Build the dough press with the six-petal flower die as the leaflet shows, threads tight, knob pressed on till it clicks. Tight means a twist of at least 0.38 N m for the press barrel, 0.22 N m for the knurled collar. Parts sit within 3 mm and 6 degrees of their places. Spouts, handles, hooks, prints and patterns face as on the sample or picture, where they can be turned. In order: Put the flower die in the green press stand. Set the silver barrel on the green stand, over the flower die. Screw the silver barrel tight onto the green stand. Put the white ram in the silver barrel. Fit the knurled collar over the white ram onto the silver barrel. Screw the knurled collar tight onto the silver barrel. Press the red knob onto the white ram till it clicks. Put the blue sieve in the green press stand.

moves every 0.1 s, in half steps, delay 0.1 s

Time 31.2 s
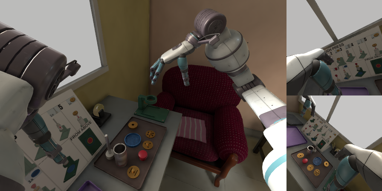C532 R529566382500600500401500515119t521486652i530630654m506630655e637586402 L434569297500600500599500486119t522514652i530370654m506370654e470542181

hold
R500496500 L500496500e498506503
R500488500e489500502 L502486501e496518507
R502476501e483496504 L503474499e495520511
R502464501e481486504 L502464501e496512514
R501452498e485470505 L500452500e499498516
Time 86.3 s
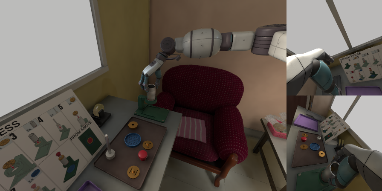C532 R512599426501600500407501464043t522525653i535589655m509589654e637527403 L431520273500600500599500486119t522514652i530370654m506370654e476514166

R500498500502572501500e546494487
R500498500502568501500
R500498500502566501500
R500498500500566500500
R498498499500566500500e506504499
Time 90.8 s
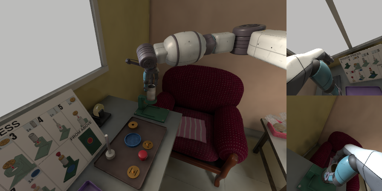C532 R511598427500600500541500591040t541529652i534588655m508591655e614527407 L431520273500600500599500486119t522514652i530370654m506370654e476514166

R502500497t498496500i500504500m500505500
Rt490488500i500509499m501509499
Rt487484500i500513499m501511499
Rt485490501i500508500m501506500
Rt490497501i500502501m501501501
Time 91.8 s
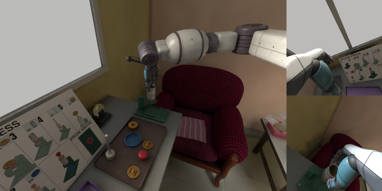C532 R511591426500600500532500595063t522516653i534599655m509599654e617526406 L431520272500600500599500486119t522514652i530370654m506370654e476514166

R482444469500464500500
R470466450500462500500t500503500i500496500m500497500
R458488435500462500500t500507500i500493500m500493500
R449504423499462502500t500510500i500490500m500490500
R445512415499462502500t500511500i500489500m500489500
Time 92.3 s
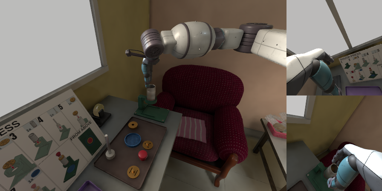C532 R504583415500600500504499600054t522520653i534595655m509595654e618526406 L431520272500600500599500486119t522514652i530370654m506370654e476514166

R444516412500462500500t500510500i500489500m500489500
R444516413500462500500t500509500i500494500m500495500e457498504
R444516412497462501500t499503500i500496500m500495500e457492501
R444514412497462501500t499503500m500498500
R446516414500462500500t500501499i500497499
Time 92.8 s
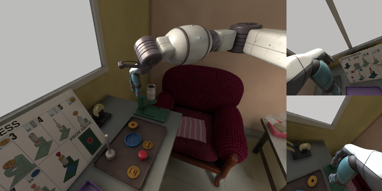C532 R491587393500600500471500596030t522532653i534583655m509583654e609526407 L431520272500600500599500486119t522514652i530370654m506370654e476514166

R444516413499462502500t501507499i500495499m500496499
R444514412499462502500t500501500i500499500m501500500
R444516413497462501500i500501500
R444516413499462502500m500502500e445498493
R445516415499462502500
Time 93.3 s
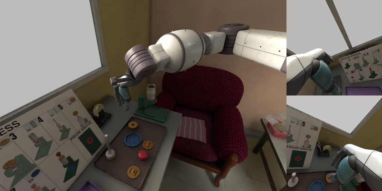C532 R477591371501600500441500581026t522535653i534581654m510582654e595526406 L431520272500600500599500486119t522514652i530370654m506370654e476514166

R446514414499462502500
R446516414499462502500
R449522420500462500500
R456534434500462500500e455506488
R470542455499468502500e474506493
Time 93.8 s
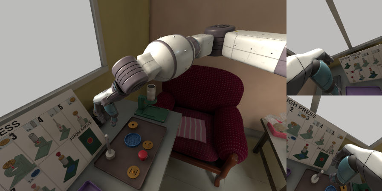C532 R464596350501600501418500557027t521534653i534581654m509582654e580527403 L431520272500600500599500486119t522514652i530370654m506370654e476514166

R484544476497476501500
R495534492497484501500
R499516502
hold
R500502500
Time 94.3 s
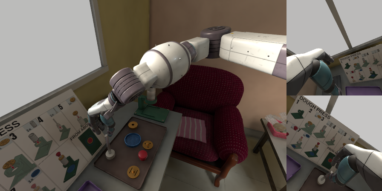C532 R461604345500600500410501543027t521534653i534581654m509582654e577529402 L431520273500600500599500486119t522514652i530370654m506370654e476514166

hold
hold
hold
hold
R503508499
R506518499
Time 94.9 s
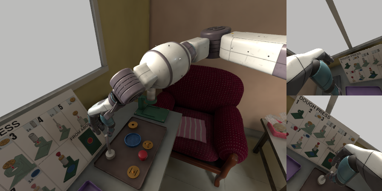C532 R460604345500600500410500543027t521534653i534581654m509582654e577529402 L431520272500600500599500486119t522514652i530370654m506370654e476514166

R506528499
R503532499
R501532498
R500526500
R500514500
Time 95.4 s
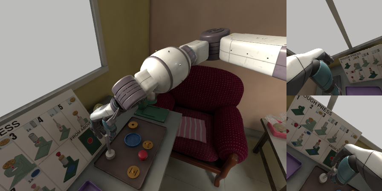C532 R461610345500600500410500543027t521534653i534581654m509582654e577531402 L431520272500600500599500486119t522514652i530370654m506370654e476514166

hold
hold
Rt500502500i500499500m500499500
Rt500505500i500496500m500496500
Rt500505500
Rt500505500i500496500m500496500
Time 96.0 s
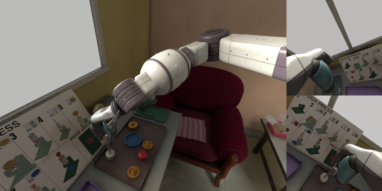C532 R461612345500600500410500543024t522536653i534580654m509581654e577532402 L431520272500600500599500486119t522514652i530370654m506370654e476514166

Rt500504500i500496500m500496500
Rt500504500i500496500m500496500
Rt500504500i500496500m500496500
Rt500504500i500496500m500496500
Rt500504500i500496500m500496500
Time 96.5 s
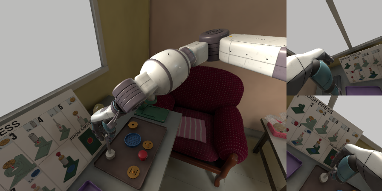C532 R461612345500600500410500543011t522543653i534574654m509575654e577532402 L431520272500600500599500486119t522514652i530370654m506370654e476514166

Rt500504500i500495500m500496500
Rt499502500i500495500m500496500
Rt499499500i500495500m500501500
Rt500504499i499499500m500499500
Rt501508498i499499499m500498499
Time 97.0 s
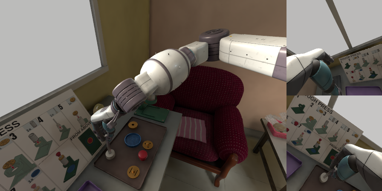C532 R461612345500600500410500543004t522545654i534568655m509571655e577532402 L431520272500600500599500486119t522514652i530370654m506370654e476514166

Rt501511497m500496498
Rt501508498
Ri499496499m500495498
hold
Rt500507498
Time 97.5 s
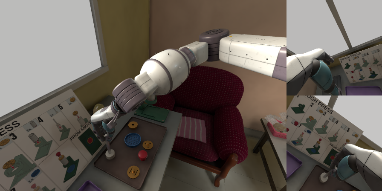C532 R461612345500600500410500543002t522547653i534569655m509571654e577532402 L431520272500600500599500486119t522514652i530370654m506370654e476514166

Rt500508497
hold
Rm499495498
hold
Rt501509497
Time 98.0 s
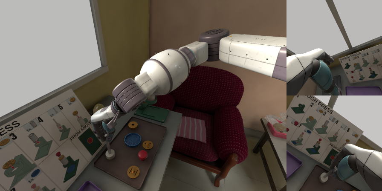C532 R461612345500600500410500543002t522547653i533568655m509571654e577532402 L431520272500600500599500486119t522514652i530370654m506370654e476514166

R500494500
R500480500
R502456504i499496498e510480504
R509430513m500495498
R520416532t501510497
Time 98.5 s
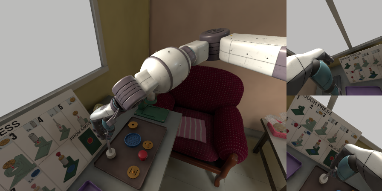C532 R461608345500600500410500543002t522547653i533568655m509570654e578530402 L431520273500600500599500486119t522514652i530370654m506370654e476514166

R537420554m500494498
R550432574
R557442586
R559448587
R556448587
